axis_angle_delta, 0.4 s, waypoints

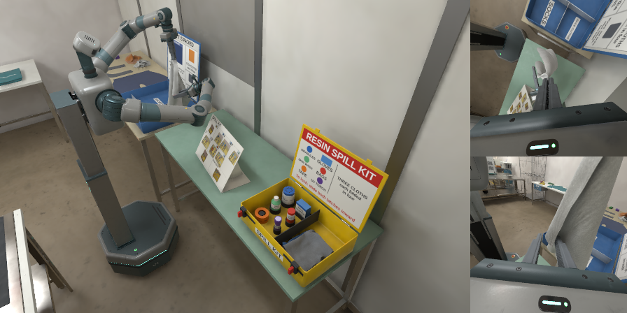R 546 90 1157, -58 72 -38, 78 63 0, 34. L 589 128 1394, 3 -4 -100, 83 55 1, 3. Base. Camera -177 -1665 2094, 43 65 -63, 81 -58 -4

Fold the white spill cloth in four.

right position: 0.0 0.0 0.0
left position: 0.0 0.0 0.0; gripper: 0.6
base: 0.0 0.0 0.0
